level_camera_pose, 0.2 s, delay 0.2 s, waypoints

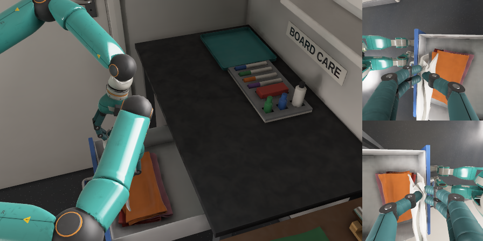R -172 748 577, -29 95 -9, -91 -30 -30, 3, tips 0 -9 143, 12 11 146, -12 10 145. L -227 755 760, -29 95 -10, 91 31 29, 0, tips 0 7 143, 12 -10 145, -12 -10 146. Base. Camera 1622, -1 68 73, 100 1 0
R457687394471595491409470470003t500500500i500500500m500500500 L443689440471595490591531529000t500500500i500500500m500500500 B500500500

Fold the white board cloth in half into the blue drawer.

R456693394469595491410468470000t500518490i500485493m500485493 L442696440468594490590533529000t500484491i500514494m500515493 B501500500
